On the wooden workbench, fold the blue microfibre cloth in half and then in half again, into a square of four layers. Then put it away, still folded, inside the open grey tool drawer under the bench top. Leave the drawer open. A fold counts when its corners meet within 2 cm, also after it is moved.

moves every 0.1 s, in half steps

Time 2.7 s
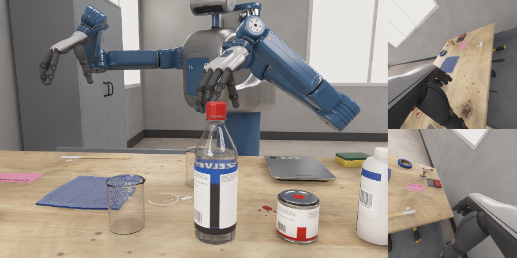C510 R378509564500600500423500436136t521485675i530648677m506649678r482650673l460647646e370485685 L521528512501600501577499564136t521515675i530352677m506351678r482350673l460353646e631536535

R501498504 L501498504
hold
Li501500500m501500500r500515502l500503502
Li503500500m502500500r501559491l502531509
Li503500500m503500500r502584458l509576494
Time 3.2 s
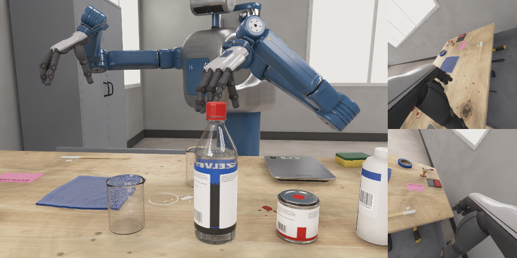C510 R378509564500600500423501436136t521485675i530648677m506649678r482650673l460647646e370485685 L521528512501600501577499564136t521515675i531352677m507351678r482374674l461362650e631536536

Lr503570425l510586454
Lr502532435l506554436
Li501500500l501514452
Lr501500492l501499482
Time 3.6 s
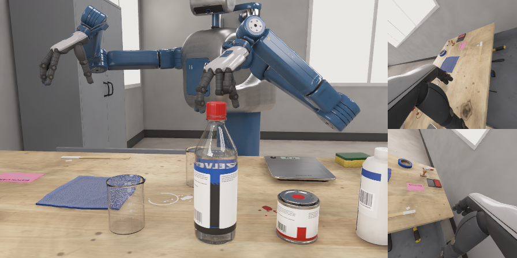C510 R378509564500600500423501436136t521485675i530648677m506649678r482650673l460647646e370485685 L521528513501600501577499564136t521516675i533352677m509351678r485443597l469446594e631536536

Lr501500497
R499494504 Ll501500497
R499488504e501492496 L501498502l501500497e501494504
R499478503e501482496 Le501492510
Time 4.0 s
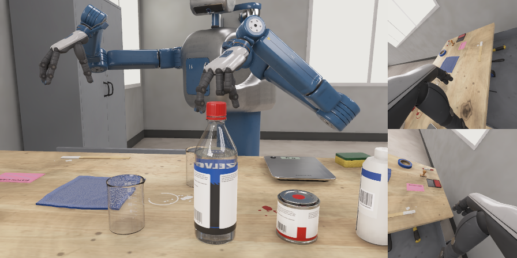C510 R378507564500600501423501436136t521485675i530648677m506649678r482650673l460647646e370484685 L521528512501600501577499564136t521516675i534352677m509351678r486443594l470445588e631536536

R501470502e501474496 Ll500500497e503490516
R501466504e501470496 Le503490522
R501462504e501466497 Le504488524
R501460504e501464497 Ll500499499e504486524
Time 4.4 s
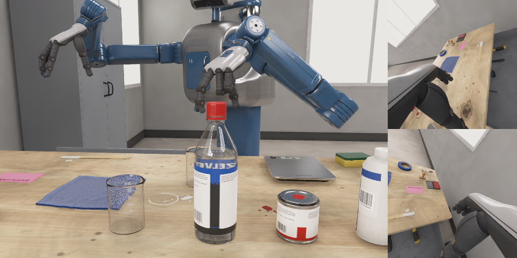C510 R378501564500600500423501436136t521485675i530648677m506649678r482650673l460647646e370478685 L521528512501600501577499564136t521516675i534352677m509351678r486443594l470445585e632534540

R501464504e501466496 Le505484521
R499468504e501470496 Le505486520
R499474504e501476497 Le503486514
R499480504 L499496504
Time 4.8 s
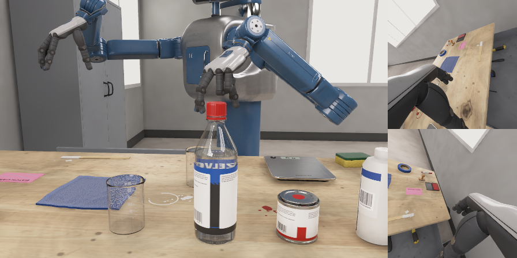C510 R378494564500600501423501436136t521485675i530648677m506649678r482650673l460647646e369471685 L521528512501600501577499564136t521516675i534352677m509351678r486443594l469444585e633531545

hold
R501496502
L501496502
hold
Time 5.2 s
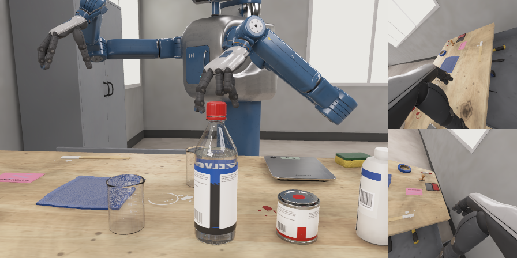C510 R378494564500600501423501436136t521485675i530648677m506649678r482650673l460647646e370470685 L521528513501600501577499564136t521516675i534352677m509351678r486443594l469444585e633531545

hold
L491474493500498500500t500498501i500505501m500502500
L481450481498496501500t500495501i500508501m500505500
L470426470498492501500t500492501i500510500m500508500
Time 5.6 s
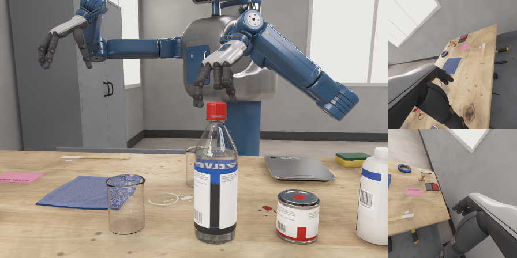C510 R378494564500600500423500436136t521485675i530648677m506649678r482650673l460647646e370470685 L518522510501600500576499565135t521513676i534359678m509355678r486443594l469444585e631527540

L464416464498490501500t500490501i500510500m500510500
L456414454498490501500t500489501i500510500m500511500
L451426449499488503500i500510500m500511500
L460448459499490503500t500496499i500510500m500511500
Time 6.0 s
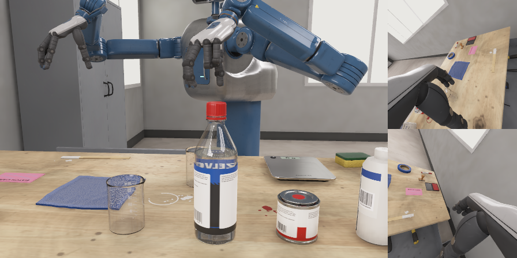C510 R378494564500600501423501436136t521485675i530648677m506649678r482650673l460647646e370470685 L509506499502600500570499571108t521500678i534372678m509368678r486443594l469444585e628502523

L473470471499492504500t500498498i500510500m500511500
L478484478499494504500t500495499i500511500m500511500e495456485
L478488480499494503500t500492500i500511500m500510500
L478486480499494503500t500490500i500511500m500510500
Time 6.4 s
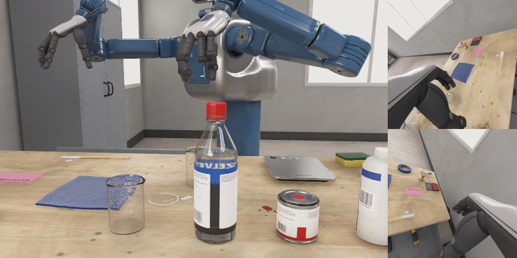C510 R378494564500600501423501436136t521485675i530648677m506649678r482650673l460647646e370470685 L504503494502600500567499574088t521494677i534386678m509382678r486443594l469444585e627487518

L480486479499494503500t500489500i500511500m500511500e480482484
L478488478499494503500t500489500i500511500m500511500e468514481
L474490475499494503500t500489500i500511500m500511500
L473490471499492503500t500489500i500510500m500511500
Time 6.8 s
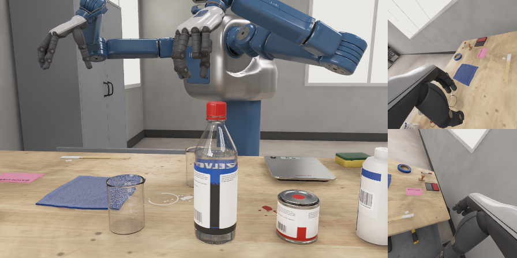C510 R378494564500600501423501436136t521485675i530648677m506649678r482650673l460647646e369470685 L500501489501600500564499577064t521482677i534398678m509394678r486443594l469444585e622485515

L471490472499492503500t500489500i500505500m500511500
L471490472498492501500t500489500i500504500m500505500
L463488462498490501500t500489500m500504500
L447488444498486501500t500499500i500501500m500501500
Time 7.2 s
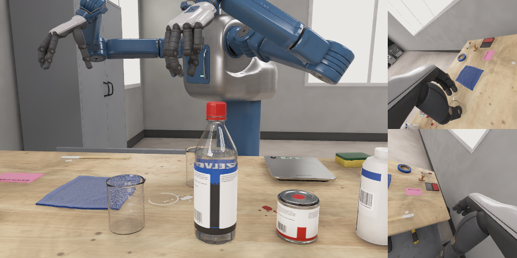C510 R378494564500600501423501436136t521485675i530648677m506649678r482650673l460647646e369470685 L493499481500600501559500581042t522468677i534405678m509404678r486443594l469444585e610492510

L431490431498484501500t501490498i499507499m500508498r500499498l501500498
L425494425497482499500t500498500i500501500m500501500r500499500l501500500
L426496422497480499500t500495500
L426500422496480501500t500495500i500501500m500501500r499500500l500500501
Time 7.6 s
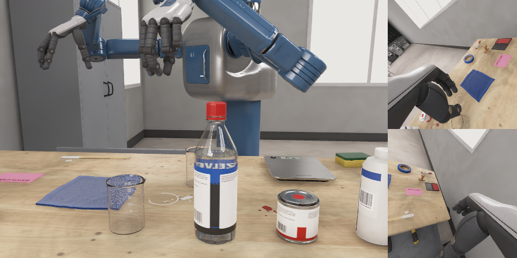C510 R377494564500600501423501436136t521485675i530648677m506649678r482650673l460647646e369470685 L478498465501600502548498588034t522463676i533408678m509407678r486443594l470444584e586498504

L428504421496480501500t501482496i499508498m500508497r499500496l500500497
L428512421496480501500t499500500i500499500m500499500r499500500l500501500
L429520423494480502500t499505501r500500501l500500501
L429532425494482502500i501494501
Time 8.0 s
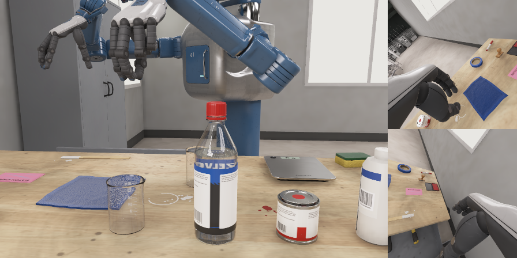C510 R378494564500600501423500436136t521485675i530648677m506649678r482650673l460647646e369470685 L461502447501600502534498594031t521459676i533407678m509407677r486443593l470445584e565498502

L433542428494482502500e425502503
L438554433494484502500
L445566439494486502500
L452578447494488502500
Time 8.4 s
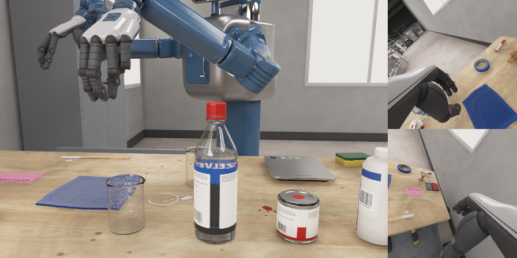C510 R378494564500600501423500436136t521485675i530648677m506649678r482650673l460647646e369470685 L448514433501600502524498597033t521461676i534406678m509406678r486443594l469444585e551498503

L460590457494490502500e445536519
L469598464494492502500
L474604473496494501500
L479606478496496501500
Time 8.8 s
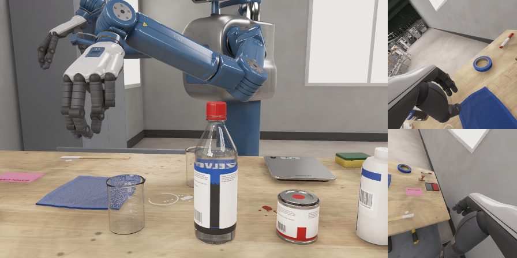C510 R378494564500600500423501436136t521485675i530648677m506649678r482650673l460647646e369470685 L441534425501600501519499598033t521461677i534406678m509406678r486443594l469444585e542505507

L482606479496496501500
L483600481497496503500
L483588483497496503500
L487576488
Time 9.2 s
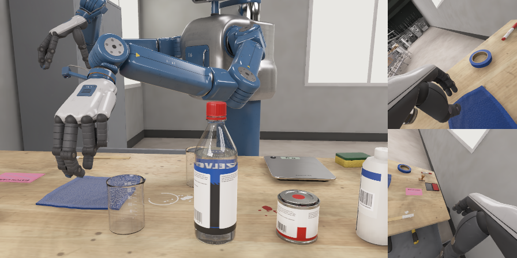C510 R378494564500600500423501436136t521485675i530648677m506649678r482650673l460647646e369470685 L436554420500600501516499599033t521461677i534406678m509406678r486443594l469444585e537511510

L493554492496498501500
L499526498
hold
L503498503
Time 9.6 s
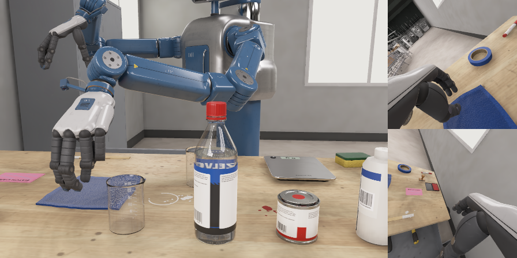C510 R378494564500600500423501436136t521485675i530648677m506649678r482650673l460647646e369470685 L436559419500600500516500599033t521461677i534406678m509406678r486443594l469444585e535513512

hold
L499504503
L499516503
L497528503
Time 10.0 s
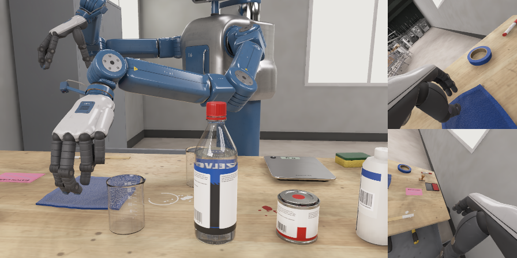C510 R378494564500600500423501436136t521485675i530648677m506649678r482650673l460647646e369470685 L435562419500600500516500599033t521461677i534406678m509406678r486443594l469444585e535513512

L499532503
L499524503
L501512504
L501506504
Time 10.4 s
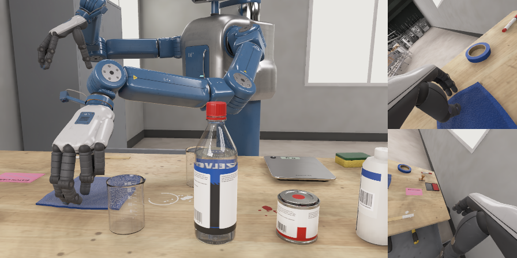C510 R378494564500600501423501436136t521485675i530648677m506649678r482650673l460647646e369470685 L435567419500600500516500599033t521461677i534406678m509406678r486443594l469444585e534515513

L501502504
L501504504
L499504504
Lt500496500i500502500m500502500
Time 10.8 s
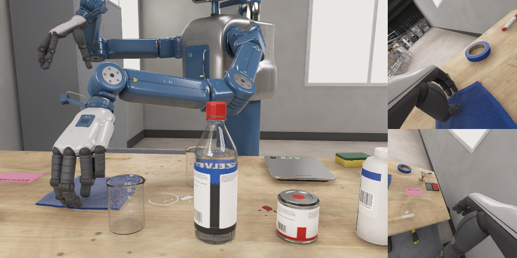C510 R378494564500600500423501436136t521485675i530648677m506649678r482650673l460647646e369470685 L435568419500600500516500599033t521461677i534406678m509406678r486443594l469444585e534516514

Lt500495500i500504500m500504500
L501496502t500495500i500504500m500504500
L501498504t500496500i500504500m500504500
L501502504t500496500i500504500m500504500
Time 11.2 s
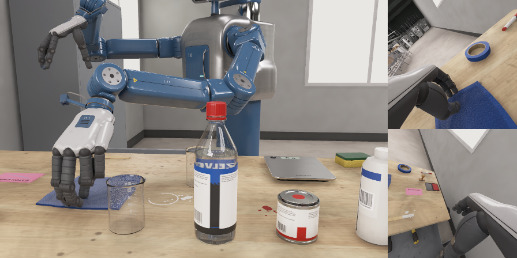C510 R378494564500600500423501436136t521485675i530648677m506649678r482650673l460647646e369470685 L435569419500600500516500599022t521455677i534411678m509411678r486443594l469444585e534516514

L501504504t500496500i500504500m500504500
L501504502t500496500i500505500m500504500
L501504504t500496500i500505500m500504500
L501504504t500495500i500505500m500504500
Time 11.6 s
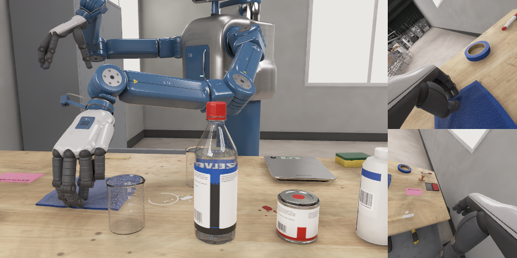C510 R378494564500600500423501436136t521485675i530648677m506649678r482650673l460647646e369470685 L435569419500600500516500599013t521451677i534417678m509416678r486443594l469444585e534516514

Lt500495500i500505500m500504500
Lt500495500i500505500m500504500
Lt500494500i500505500m500504500
Lt500494499i500505500m500504500
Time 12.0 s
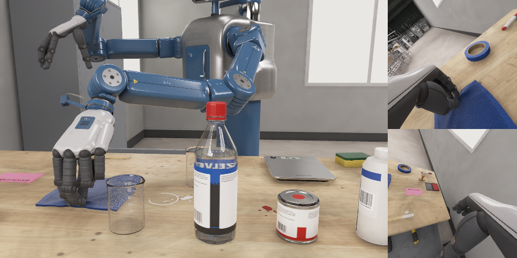C510 R378494564500600500423501436136t521485675i530648677m506649678r482650673l460647646e370470685 L435569419500600500516500599003t521446677i534423678m509421678r486443594l469444585e534516514

Lt500493499i500505500m500504500
Lt500494500i500506500m500504501
L501504504t500499499i500506499m500504500
Lt500499499m500505500
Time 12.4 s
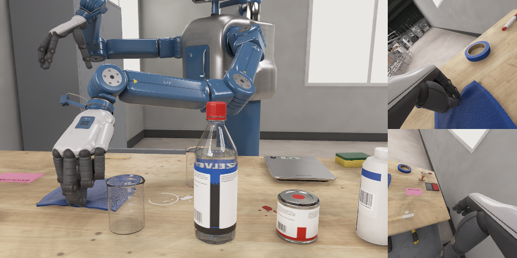C510 R378494564500600500423501436136t521485675i530648677m506649678r482650673l460647646e370470685 L435569419500600500516500599000t521445678i535427679m509424679r486443594l469444585e534516514

Lm500506499
Lt501491498i498504499m500503499
Lt503476492i496510496m499509495r500500497l501500497
Lt505462484i494517492m498515490r500500496l501499496
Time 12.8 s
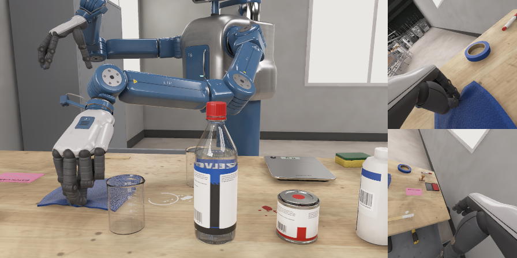C510 R378494564500600500423501436136t521485675i530648677m506649678r482650673l460647646e370470685 L435569419500600500516500599000t521445677i534429678m509426678r486443592l470444583e534516514

Lt506456480i494521491m498519489r500500496
Lt506457480r500500496l501499496
Lr500500496
Li501522490r500499496l501499497
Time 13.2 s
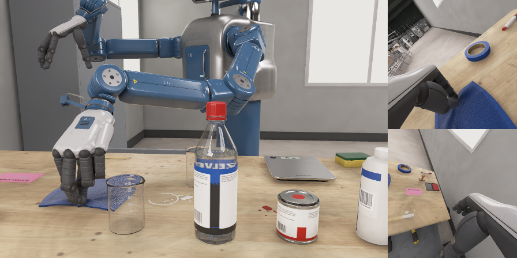C510 R378494564500600500423501436136t521485675i530648677m506649678r482650673l460647646e370470685 L435569419499600500516500599000t520445677i526429678m511427677r486443587l470443578e534516514

Lr500499496l500499497
Lt506456480r500499496l500499497
Li496520491r500499496l500499497
Lr500499496l500499497
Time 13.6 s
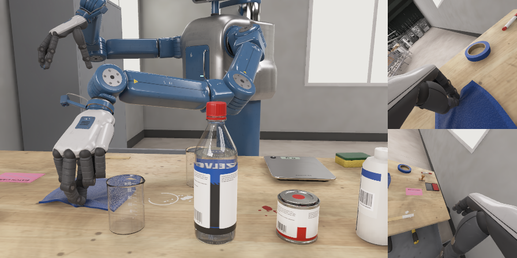C510 R378494564500600500423501436136t521485675i530648677m506649678r482650673l460647646e370470685 L435569419499600500516500599000t521445677i531433677m512427678r486442582l469441575e534516514

Ll500499497
Lr499498498
L502498506492500501500
L504484511477500502500r499498499
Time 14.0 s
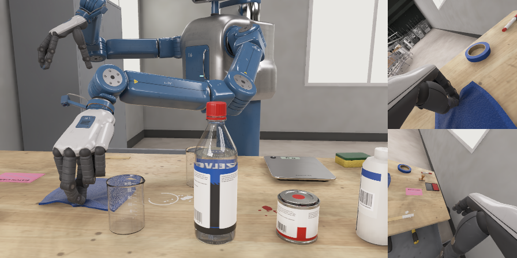C510 R378494564500600500423501436136t521485675i530648677m506649678r482650673l460647646e370470685 L435569419499600496516504599000t521445677i530432677m512427678r486440580l469441572e535517514

L506470517467500503500
L506456523461500505500m495519489
L506452534461502505500
L507456544461502505500
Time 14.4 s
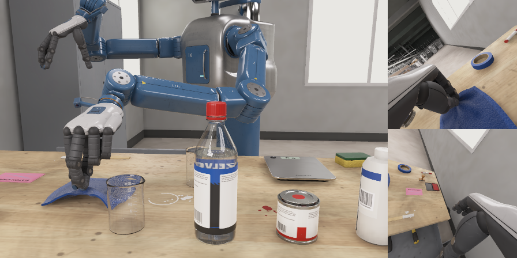C510 R378494564500600501423501436136t521485675i530648677m506649678r482650673l460647646e369470685 L436561422496596472515528595000t520444677i530432677m511427678r485439579l469441572e547524515

L510464552461502505500t506456480
L512474557462502507500
L513482561468502505500
L511490562480504503500e533518510
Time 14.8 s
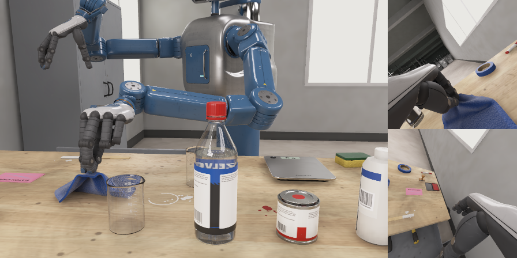C510 R378494564500600501423501436136t521485675i530648677m506649678r482650673l460647646e369470685 L438555433491584447515554583000t520444677i530432677m510426678r485439579l469441572e558530517

L512494559490504501500e523512507
L513502557e519510506
L511510556500502500500
L511514551
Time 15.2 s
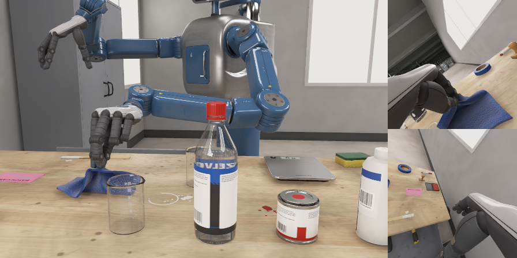C510 R378494564500600501423501436136t521485675i530648677m506649678r482650673l460647646e370470685 L440556444489583445516556581000t520444677i530432677m510426678r485439579l469441572e565533519

L509522545
L508530540500502500500
L507534532
L505532521
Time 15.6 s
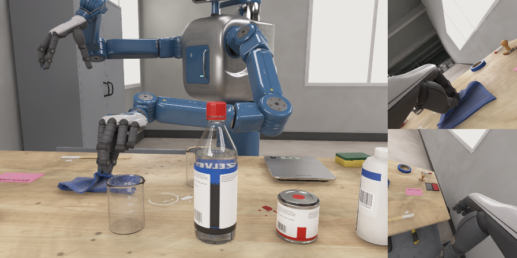C510 R378494564500600500423501436136t521485675i530648677m506649678r482650673l460647646e370470685 L442562451488582445517557581000t520444677i530432677m510426678r485439579l469441572e568536521

L503524514t506462483i498516493m497516491r500500501l500500501
Lt503484493i501500499m498502496r500501502l501501502
Lt501510499i503482501m499486499r500502507l501503506
Lt501520501i502477502m500480500r500503512l501503510
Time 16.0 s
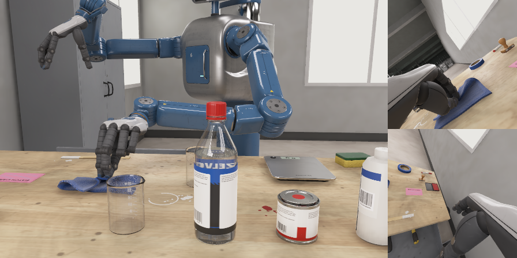C510 R378494564500600501423501436136t521485675i530648677m506649678r482650673l460647646e370470685 L442566452488583445517556581002t521445675i532423678m509419676r486441584l469443576e569538523

Lt501523501i502480501m500480501
Lt500512501i501488500m500491501r500501506l501501505
Lt500504500i500495499r500500503l501500502
Lt500502500l501500502
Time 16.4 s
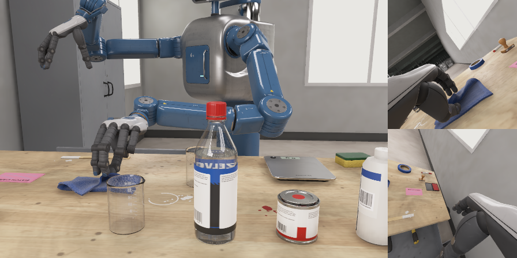C510 R378494564500600500423501436136t521485675i530648677m506649678r482650673l460647646e370470685 L442565452488583445517556581033t521460676i534406678m509405678r486443594l470444584e569538522

Lm500501500
hold
L500498500508500497500
L500496494521500495500e480482486
L498494488533500493500t500503501
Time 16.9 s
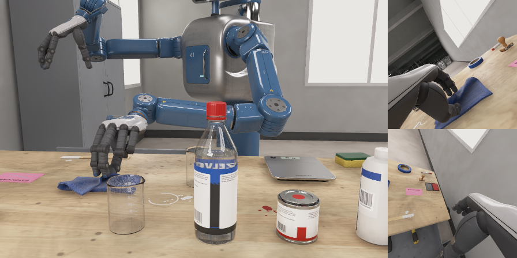C510 R378494564500600500423501436136t521485675i530648677m506649678r482650673l460647646e370470685 L442566452490586451518550584033t522460676i534406678m509406678r486443594l470444585e568536521

L498496488538500493500
L498496494540500492500t499503501
L500492500538500493500
L502490512537500491500
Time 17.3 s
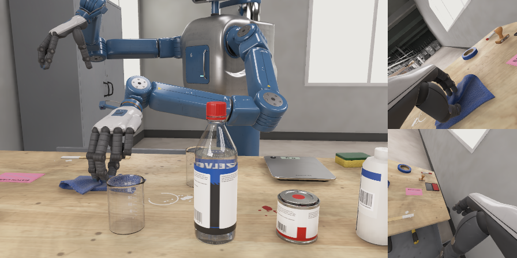C510 R378494564500600501423501436136t521485675i530648677m506649678r482650673l460647646e370470685 L442567451495596473520527594035t521462677i534406678m509406678r486443594l470444585e562532518

L506486523537500491500t500499500
L507486538530500494500
L511490549516500497500
L513494555t500499500
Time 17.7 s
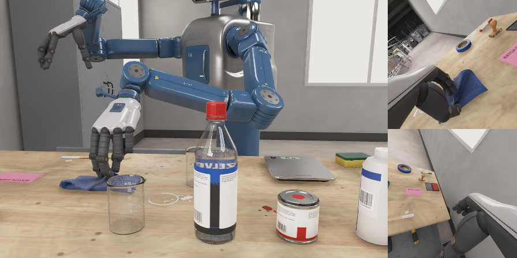C510 R378494564500600501423501436136t521485675i530648677m506649678r482650673l460647646e369470685 L444565459499600497521503598035t521462677i534406678m509406678r486443594l470444585e559530517

L513490555
L510488541e503500501
L503494522
hold
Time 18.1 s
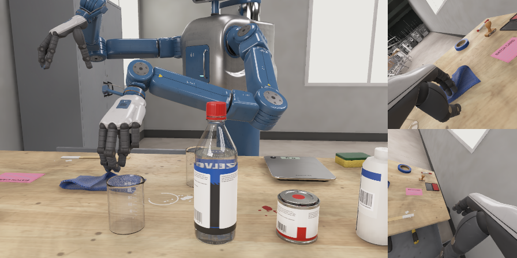C510 R378494564500600500423501436136t521485675i530648677m506649678r482650673l460647646e370470685 L446564467499600496521504598034t521462677i534406678m509406678r486443594l470444585e562531518

L499500503502500499500
L501496502
hold
hold
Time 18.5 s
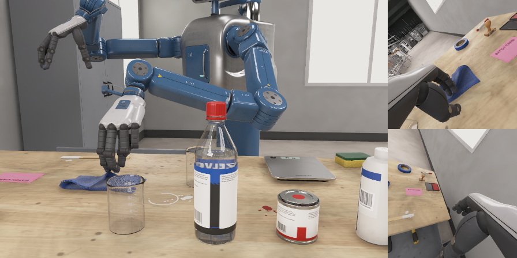C510 R378494564500600501423501436136t521485675i530648677m506649678r482650673l460647646e370470685 L445564467500600497521503598034t521462677i534406678m509406678r486443594l470444585e562531518

hold
L501494504
hold
L501494504
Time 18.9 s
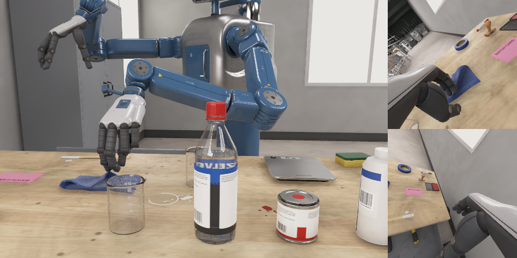C510 R378494564500600500423501436136t521485675i530648677m506649678r482650673l460647646e370470685 L446564467500600497521503598034t521462677i534406678m509406678r486443594l470444585e562531517

hold
hold
L499494504500504500500
L498476507500520500500t500502500i500498500m500498500
L494460508502538499500
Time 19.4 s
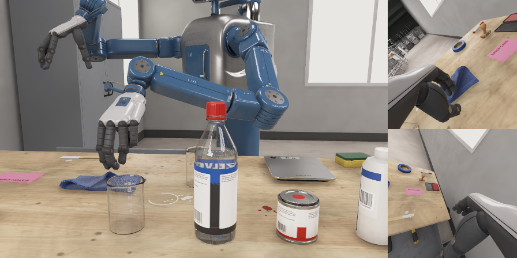C510 R378494564500600501423501436136t521485675i530648677m506649678r482650673l460647646e370470685 L445561468500600497530503595036t521462677i534405678m509405678r486443594l470444585e563530517

L485460499504552499500
L475474490506562498500
L466484482508564497500
L463490479508564497500
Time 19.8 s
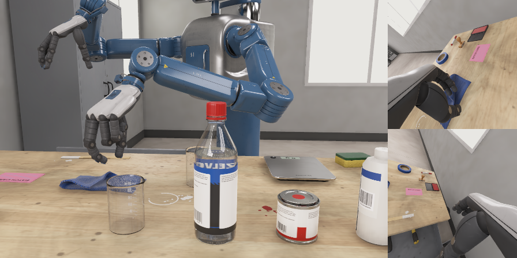C510 R378494564500600500423500436136t521485675i530648677m506649678r482650673l460647646e370470685 L440557465503600502567496574038t521464677i534404678m509404678r486443594l470444585e565523513

L459492478507564495500
L460494476507564495500
L460494476505564496500
L459498478502564495500
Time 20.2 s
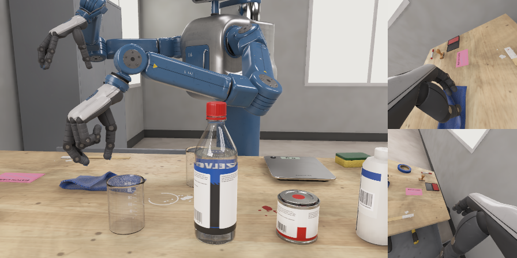C510 R378494564500600501423501436136t521485675i530648677m506649678r482650673l460647646e369470685 L432557460510599504593489535038t521464677i534404678m509404678r486443594l470444585e555517510

L457500481502562495500
L457504481501562496500
L459516480499556496500
L465524485499548498500
